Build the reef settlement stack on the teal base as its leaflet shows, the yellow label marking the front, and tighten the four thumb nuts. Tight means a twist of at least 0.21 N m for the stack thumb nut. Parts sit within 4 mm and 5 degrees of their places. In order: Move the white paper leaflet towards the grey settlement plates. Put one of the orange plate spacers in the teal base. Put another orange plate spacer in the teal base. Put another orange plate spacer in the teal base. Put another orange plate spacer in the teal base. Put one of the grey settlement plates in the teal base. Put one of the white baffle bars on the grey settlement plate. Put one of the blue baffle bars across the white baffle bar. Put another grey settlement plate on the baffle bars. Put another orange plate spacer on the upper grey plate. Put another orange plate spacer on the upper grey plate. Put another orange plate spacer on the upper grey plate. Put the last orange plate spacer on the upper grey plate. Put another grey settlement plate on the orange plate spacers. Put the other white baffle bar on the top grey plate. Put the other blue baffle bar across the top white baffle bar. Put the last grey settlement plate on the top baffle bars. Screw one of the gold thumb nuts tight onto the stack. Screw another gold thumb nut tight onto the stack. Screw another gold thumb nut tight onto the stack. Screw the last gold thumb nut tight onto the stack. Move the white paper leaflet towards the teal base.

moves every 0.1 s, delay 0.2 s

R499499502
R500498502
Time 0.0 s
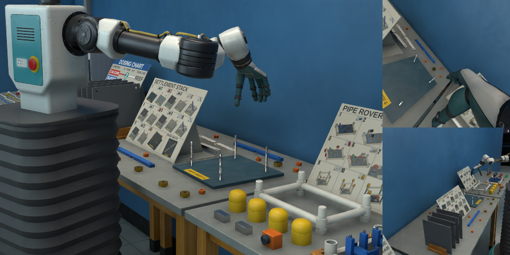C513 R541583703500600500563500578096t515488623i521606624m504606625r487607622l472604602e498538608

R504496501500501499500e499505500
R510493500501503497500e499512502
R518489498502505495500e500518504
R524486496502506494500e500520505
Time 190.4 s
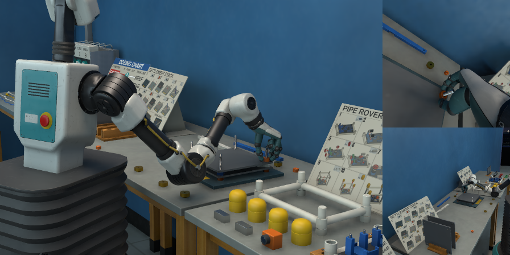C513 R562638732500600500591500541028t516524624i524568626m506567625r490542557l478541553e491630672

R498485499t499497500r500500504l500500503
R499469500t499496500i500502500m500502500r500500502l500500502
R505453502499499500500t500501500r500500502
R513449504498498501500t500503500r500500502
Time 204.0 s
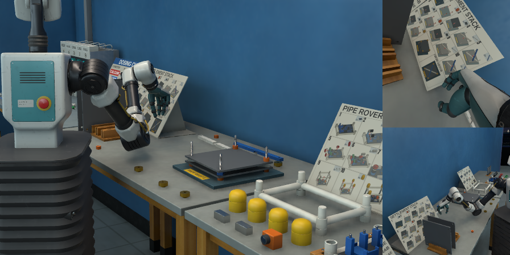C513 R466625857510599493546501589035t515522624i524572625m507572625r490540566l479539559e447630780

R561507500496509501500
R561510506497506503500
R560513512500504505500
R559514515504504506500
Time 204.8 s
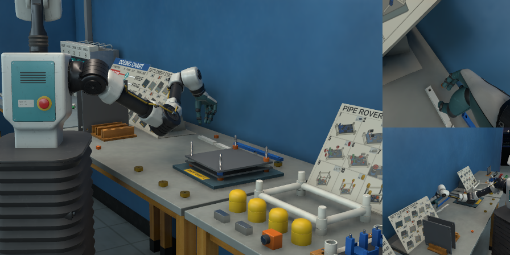C513 R515635864498600493563507577036t515522624i524572625m507572625r490540566l479539559e470612779

R515507512
R504501504
R499498501501500498500
R498498500
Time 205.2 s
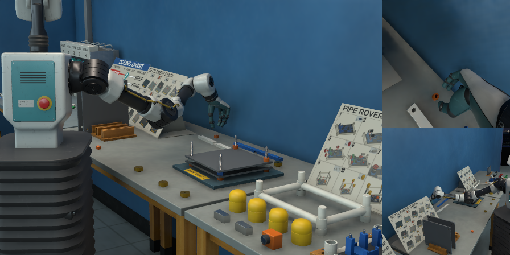C513 R525639870499600499570501572036t515522624i524572625m507572625r490540566l479539559e467609785

hold
R497505499
R497517500
R497526500
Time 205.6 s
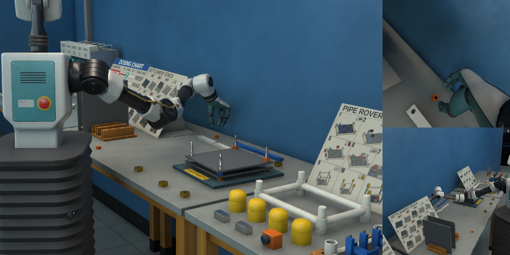C513 R524639870500600500570500572036t515522624i524572625m507572625r490540566l479539559e467610785

R498527500
R499520499
R499509499
hold
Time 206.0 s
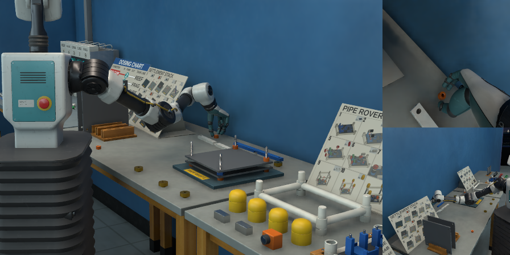C513 R524650870500600500570500572036t515522624i524572625m507572625r490540566l479539559e465612784

hold
R499499498
R500499498t500505500i500496500m500496500
hold
Ri500496500m500496500
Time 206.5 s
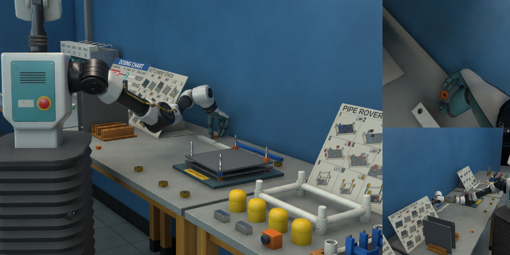C513 R524651870500600500570500572035t515522624i524572625m507572625r490540566l479539559e465613784

Rt500505500i500496500m500496500
Ri500496500m500496500
Rt500505500i500496500m500496500
Rt500506500i500495500m500496500
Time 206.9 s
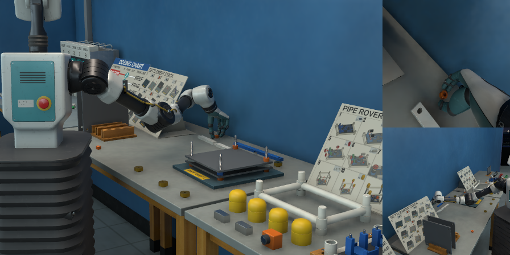C513 R524651870500600500570500572026t515525625i524566625m507566625r490540566l479539559e465613784

Ri500495500m500496500
Rt500506499i500495500m500496500
Rt500507499i500495500m500496500
Ri500495500m500496500
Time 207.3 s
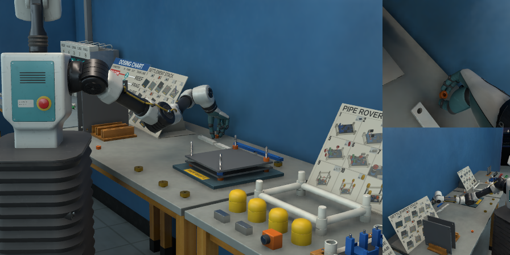C513 R524651870500600500570500572018t515528625i524560625m507561625r490540566l479539559e465613784

Rt500501500i499500500m500495500
Rt500505499i499498499m500499499
Rt501510497i499496498m499498498r500500498l500501498
Rt501514496i499494498m499497498r500500497l500500497
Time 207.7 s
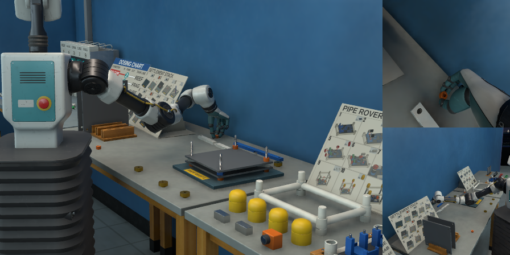C513 R524651870500600500570500572015t515528625i524559626m507558626r490540566l479539559e465613784

Rl501500497
R499498499i499494498m500495498r500500497l501500497
R499491499r500500497
R498482499l500500498
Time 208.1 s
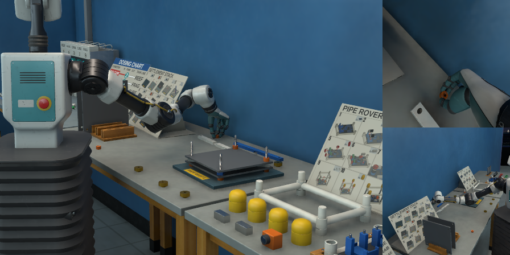C513 R524651870500600500570500572013t514531624i524558625m506559625r490540563l479539556e465613784

R498475499i498494498r500500497l500500498
R498476499
R499484499r500501497l500501498
R499493499
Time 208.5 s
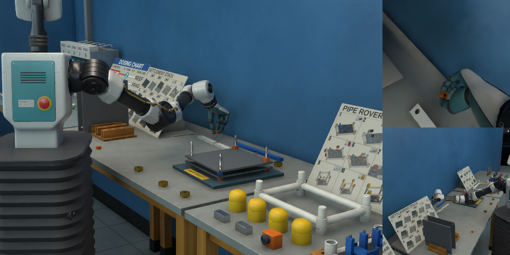C513 R524644870500600500570500572013t514531624i524558625m506559625r490540559l479539554e466611784

hold
Rr500501498l500501499
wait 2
Rr499501499l500501499
R498498499
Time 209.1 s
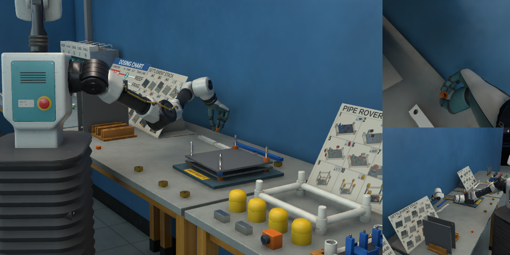C513 R524643870500600500570500572013t514531624i524558625m506559625r490542556l478541551e466611785

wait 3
R498496498
R498490498e499492500
R499483498501500500500e498484501
R500476499e496475502
R499473498e496472504
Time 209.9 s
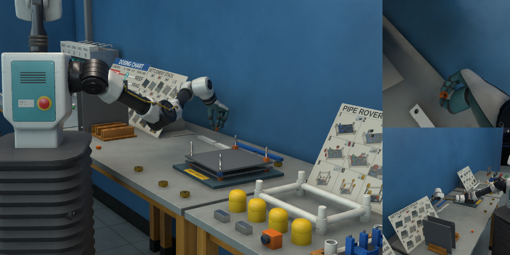C513 R523641870500600500570500572013t514531624i524558625m506559625r490542556l478542551e466608784

R498470499e496470504
R498473499e495471504
R499476499e495472503
R499478498e496473503
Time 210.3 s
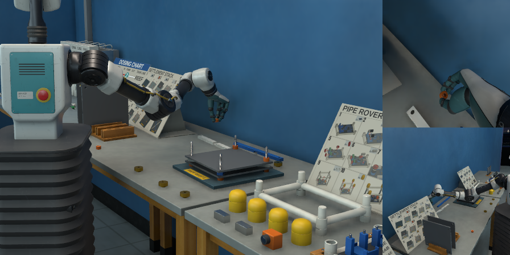C513 R524630870500600501570499572013t514531624i524558625m506559625r490542556l478542551e464597785

R499478499e496473502
R499478499e496473502
R499477499e497473502
R498478498e497474502
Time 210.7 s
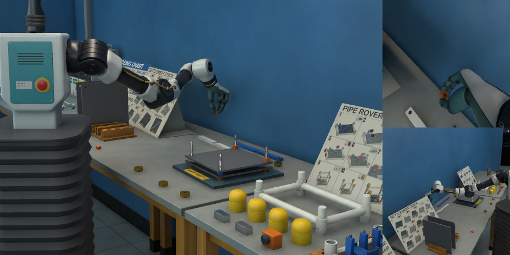C513 R524621870500600501570499572013t514531624i524558625m506559625r490542556l478542551e463587786

R498478498e497474502
R499478498e497473502
R499477499e497472503
R499478499e497472503
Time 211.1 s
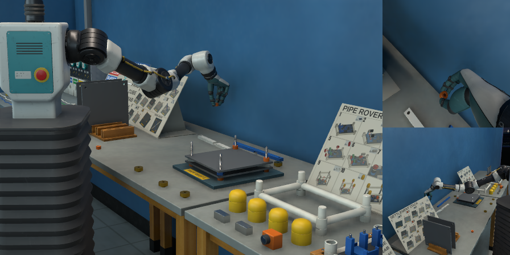C513 R524613870500600501570500572013t514531624i524558625m506559625r490542556l478542551e462577786

R498478499e497473503
R498480498e497474502
R498484498500500499500e497474502
R499490498
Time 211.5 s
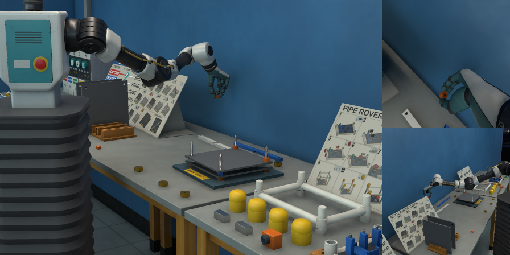C513 R524605871500600501570500572013t514531624i524558625m506559625r490542556l478542551e461566787

hold
hold
hold
R499495498500500500500
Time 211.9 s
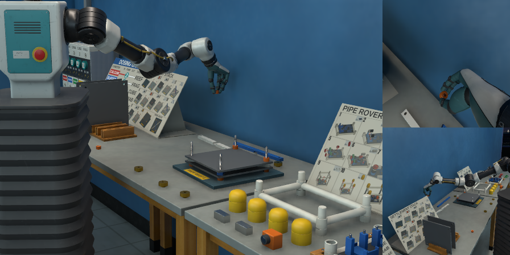C513 R524602870501600500570499572013t514531624i524558625m506559625r490542556l478542551e460563787

hold
R498497497
R493503492499501500500
R487509485498501501500
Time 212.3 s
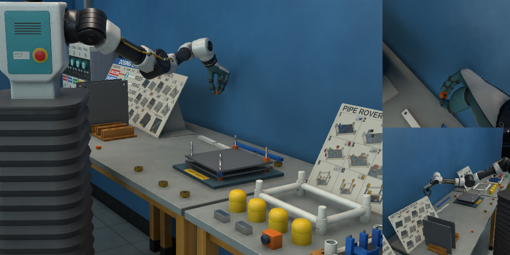C513 R524602870500600500570500572013t514531624i524558625m506559625r490542556l478542551e460563786

R486516474499502501500
R490520466501503500500
R492519465501503500500
R494514471501502500500
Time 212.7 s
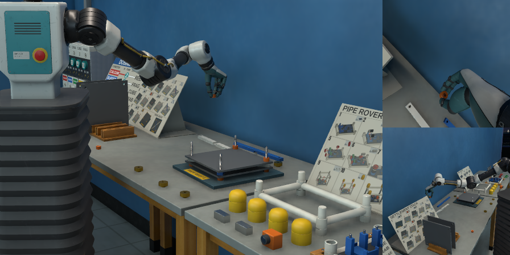C513 R520607863500600499571501570013t514531624i524558625m506559625r490542556l478542551e464574774

R496506483
hold
hold
R499498500
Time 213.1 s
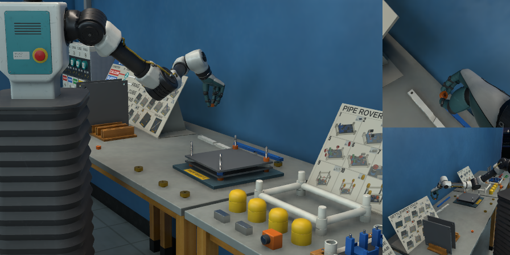C513 R518613854501600500573500568013t514531624i524558625m506559625r490542556l478542551e468578763

hold
B499502498
B495507492
B490515483
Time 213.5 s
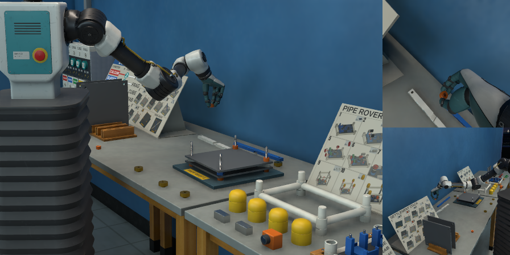C513 R518613854500600500573500568013t514531624i524558625m506559625r490542556l478542551e468578763

B484525473
B479533464
B474539457
B471544452
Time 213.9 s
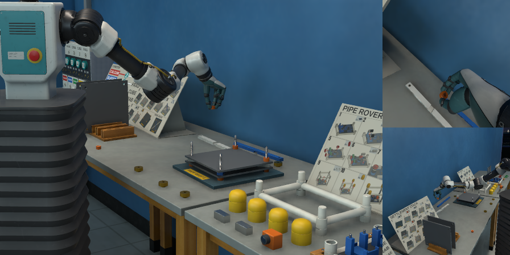C513 R519614843500600500576500565013t514531624i524558625m506559625r490542556l478542551e464578754

B470548448
B469550445
B469551445
B470549447
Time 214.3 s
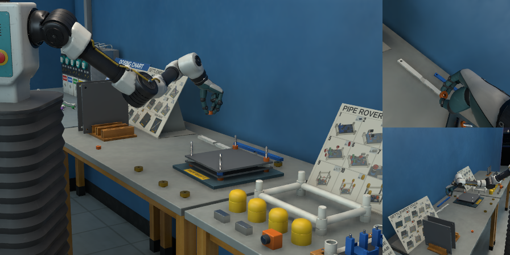C513 R514613808500600500584500554013t514531624i524558625m506559625r490542556l478542551e449578728

B472546450
B474540456
B478533463
B483526471
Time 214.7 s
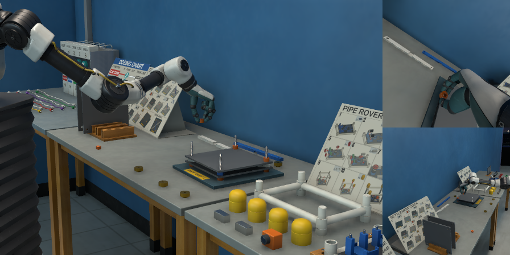C513 R503613767500600500592500538013t514531624i524558625m506559625r490542556l478542551e423578698

B488518480
B494509490
hold
hold
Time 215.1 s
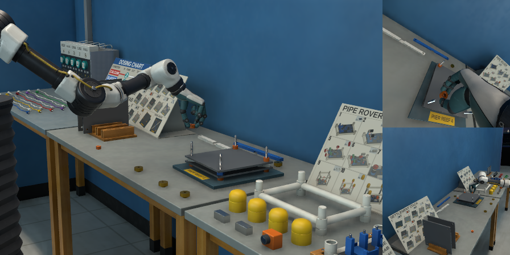C513 R497613750500600500595500531013t514531624i524558625m506559625r490542556l478542551e414578690

hold
hold
hold
hold
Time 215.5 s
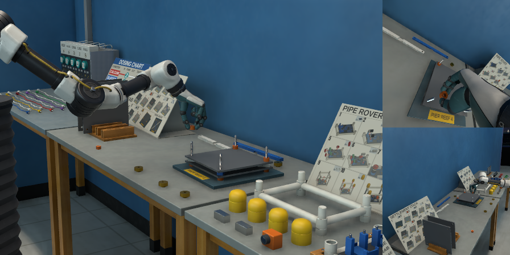C513 R497614750500600500595500531013t514531624i524558625m506559625r490542556l478542551e413578689

hold
hold
R500510500
R500520501
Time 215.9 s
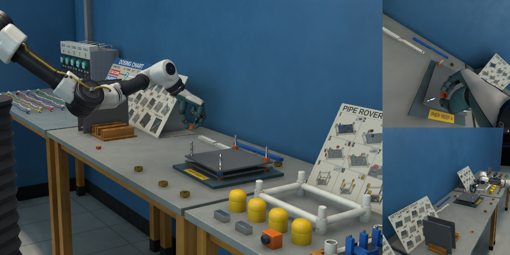C513 R496613750500600500595500531013t514531624i524558625m506559625r490542556l478542551e413578689

R499517501t502511497m500494497r500501500
hold
hold
hold
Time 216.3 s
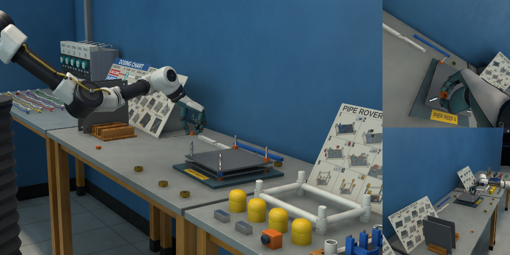C513 R497619750500600500595500531013t514530624i524558625m506559625r490543556l478542551e411579691

R499505499
R499513500
R498515500
R499512500
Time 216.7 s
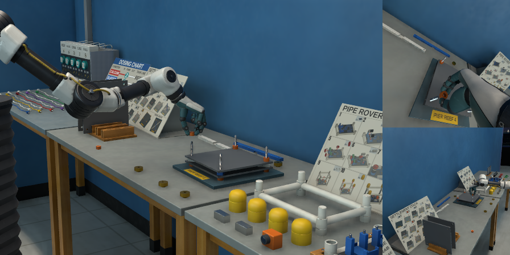C513 R497621750500600500595500531013t515530624i524558625m507559624r490543556l478542551e411580691

R499514500
R498519500
R498526499
R499529499t501509498i500496499m499496499
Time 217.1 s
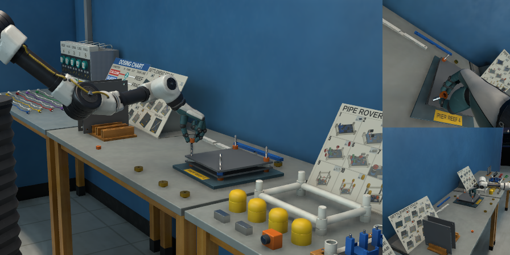C513 R497628750500600500595500531013t515530624i524558625m507558624r490543556l478542551e409581693

R499520500t500503500i500498500m500499500
R499507500t500499500i500501500m500501500
Rt500497500i499503500m501503500
Rt500496500i500506500m500505500
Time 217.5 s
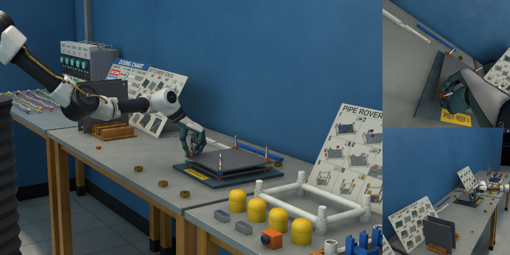C513 R497638750500600500595500531015t515529625i524558626m506559625r490543556l478542551e407583696

Rt500492499i500512499m500510500r500498504l500498504
Rt500496500i500509500r500499503l500499503
Rt500499500r500498507l501498506
R498497500r500500504l501500503
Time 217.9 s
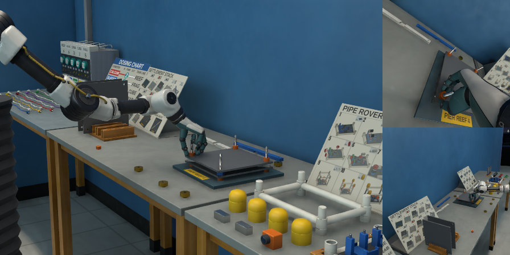C513 R497638750500600500595500531025t514525625i524565625m507564625r490542557l478541551e407583696

R498485499r500500504l500500503
R498471500t500498500i500502500m500503501r500500502l500500502
R495457504500497500500r500500502
R490452511500494500500
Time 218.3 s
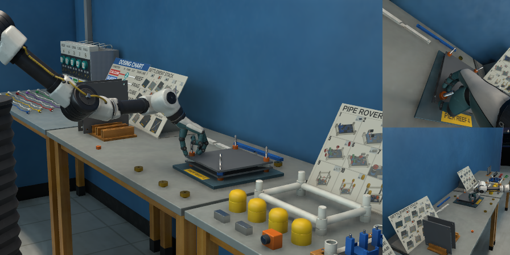C513 R497635750500600500595500531032t515523625i524570626m506570625r490541563l478540557e408582694

R480465523500487501500r500500501l501500501
R470485536499481501500r500499501
R462501543499478501500
R459505544499477501500r500499501l500499501
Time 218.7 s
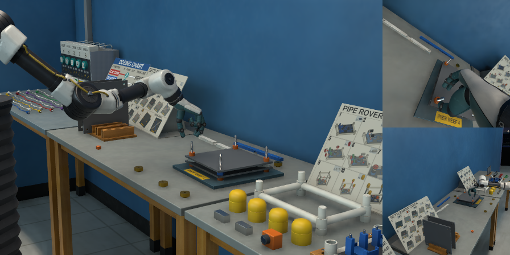C513 R492620757500600500591500543036t514521625i524572626m507573626r490541565l479540559e409582694

R458508541499476501500
R456509540499476502500
R455510538499477502500
R454510538500477502500
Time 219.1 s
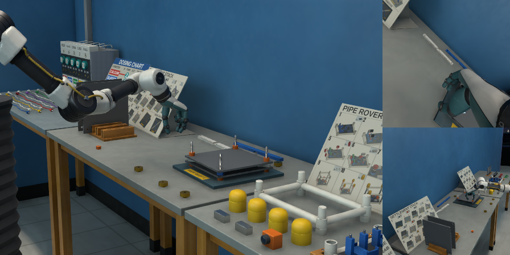C513 R475623775499600497572502570036t514521625i524572626m507573626r490540566l478539560e402586703

R452511537500477501500
R451511536500477501500
R451509535501477501500
R450509534501477501500
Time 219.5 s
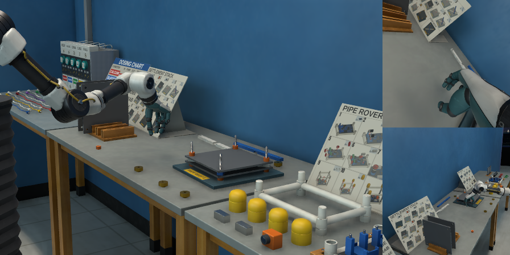C513 R456628790498600496545504589036t514521625i524572626m507573626r490540566l478539560e394589712

R449509532501477500500
R448509531501477500500
R448509530501477500500
R447508530501477501500
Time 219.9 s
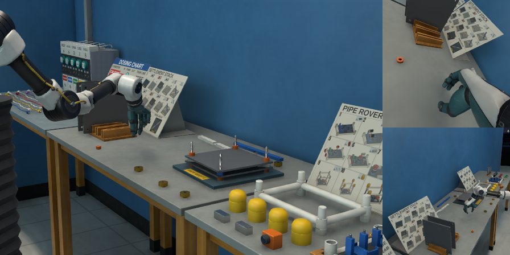C513 R439632803499600496518504598036t514521625i524572626m507573626r490540566l478539560e387590719

R446508528502477501500
R445508527502477500500
R452506523502480499500
R461503519502484500500
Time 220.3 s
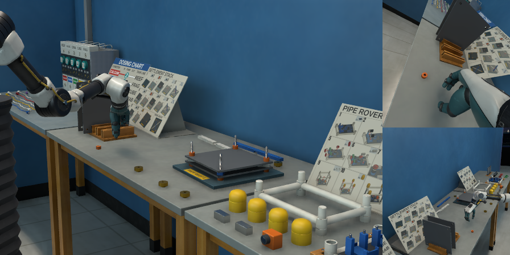C513 R415637816499600498481502598036t514521625i524572626m507573626r490540566l478539560e375588731

R476501511502490500500
R489500504
hold
hold
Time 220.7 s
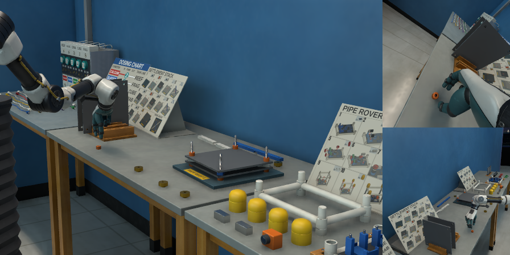C513 R401639823500600500462500592036t514521625i524572626m507573626r490540566l478539560e371586735

R499498499500500500500
R498503500
R498514500
R498523500
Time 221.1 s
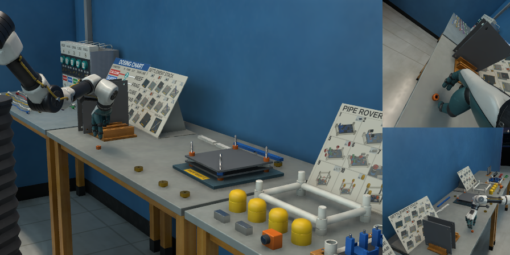C513 R401639823500600500462500592036t514521625i524572626m507573626r490540566l478539560e371586735

R498527499
R499522499
R499512499
hold
